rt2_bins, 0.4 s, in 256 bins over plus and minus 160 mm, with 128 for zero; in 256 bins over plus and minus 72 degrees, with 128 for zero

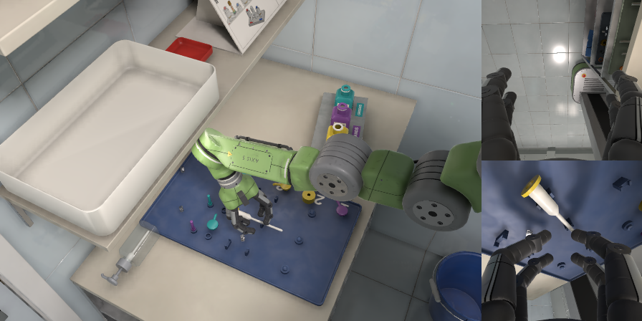R 521 -187 897, -39 0 -92, -52 -83 22, 25, tips 18 -21 146, 18 20 146, -18 20 147, -18 -20 146. L 468 360 1040, 0 0 -100, 0 -100 0, 126, tips 18 74 147, 18 -74 147, -18 -74 147, -18 74 147. Base. Camera 189 321 1873, 37 -52 -77, -86 -51 -7

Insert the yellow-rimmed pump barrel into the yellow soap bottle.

0 150 128 128 125 127 157 205 128 128 128 128 128 128 128 128 128 128 128 128 128 128 128 128 128 128 0 128 128 128 128 128 128 128 128 128 128 128 128 128 128 128
